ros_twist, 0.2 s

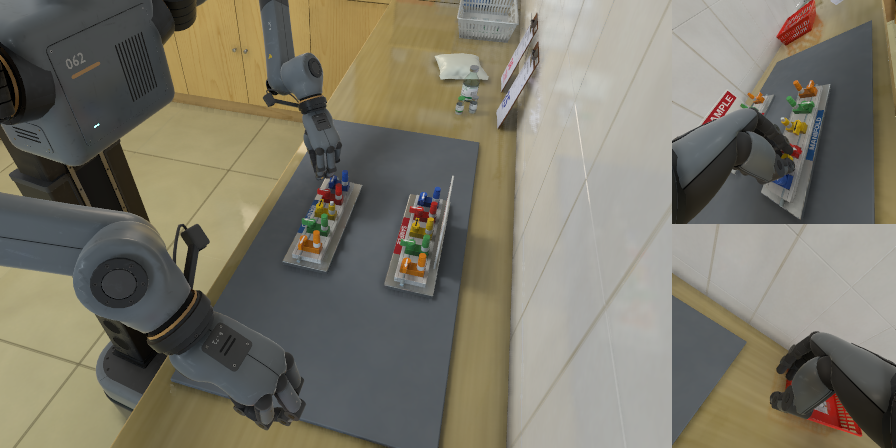R 612 -353 251, 1 1 -100, 100 3 1, 28, tips 17 24 123, 25 68 125, 6 69 124, -13 40 67. L 399 238 97, -1 -1 -100, -79 61 0, 5, tips 17 -37 124, 25 -59 125, 6 -58 125, -13 -41 59. Base. Camera 786 -545 755, -29 66 -69, 92 40 0

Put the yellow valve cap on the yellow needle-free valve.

right_twist: {linear: {x: 0.000, y: 0.000, z: 0.000}, angular: {x: 0.00, y: 0.00, z: 0.00}}
right_gripper: {position: 0.028}
right_thumb: {thumb_x: 0.000, thumb_y: 0.000, thumb_z: 0.000}
right_index: {index_x: 0.000, index_y: 0.000, index_z: 0.000}
right_middle: {middle_x: 0.000, middle_y: 0.000, middle_z: 0.000}
right_ring: {ring_x: 0.000, ring_y: 0.000, ring_z: 0.000}
left_twist: {linear: {x: 0.134, y: -0.159, z: 0.033}, angular: {x: -0.01, y: 0.01, z: 0.02}}
left_gripper: {position: 0.000}
left_thumb: {thumb_x: 0.000, thumb_y: 0.000, thumb_z: 0.000}
left_index: {index_x: 0.000, index_y: 0.000, index_z: 0.000}
left_middle: {middle_x: 0.000, middle_y: 0.000, middle_z: 0.000}
left_ring: {ring_x: 0.000, ring_y: 0.000, ring_z: 0.000}
cmd_vel: {linear: {x: 0.000, y: 0.000}, angular: {z: 0.00}}
